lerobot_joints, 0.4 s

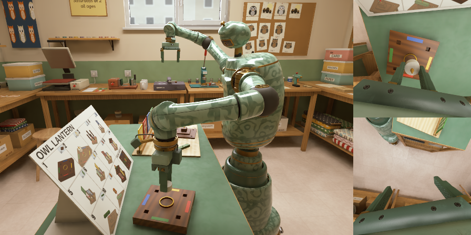R joints 153 45 -122 78 -105 132 -146, 504 -341 396, 1 2 -100, 82 57 2, 110. L joints 102 92 -97 79 -120 100 -51, 384 647 94, 1 0 -100, -13 -99 0, 36. Torso joints 258. Base. Camera 289 1186 481, 11 -94 -31, -99 -11 0
{"right_j1.pos": 153.2, "right_j2.pos": 45.4, "right_j3.pos": -121.8, "right_j4.pos": 78.2, "right_j5.pos": -105.5, "right_j6.pos": 131.6, "right_j7.pos": -145.9, "right_grip.pos": 100, "left_j1.pos": 102.0, "left_j2.pos": 91.8, "left_j3.pos": -97.2, "left_j4.pos": 79.1, "left_j5.pos": -119.7, "left_j6.pos": 100.2, "left_j7.pos": -50.9, "left_grip.pos": 33, "t1.pos": 258.1, "forward.pos": 0.0, "left.pos": 0.0, "turn_left.pos": 0.0}

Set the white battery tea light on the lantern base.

{"right_j1.pos": 153.2, "right_j2.pos": 45.4, "right_j3.pos": -121.9, "right_j4.pos": 78.1, "right_j5.pos": -105.5, "right_j6.pos": 131.6, "right_j7.pos": -146.0, "right_grip.pos": 100, "left_j1.pos": 99.6, "left_j2.pos": 90.6, "left_j3.pos": -99.0, "left_j4.pos": 76.0, "left_j5.pos": -116.4, "left_j6.pos": 94.6, "left_j7.pos": -50.3, "left_grip.pos": 30, "t1.pos": 258.1, "forward.pos": 0.1, "left.pos": 0.0, "turn_left.pos": 0.0}
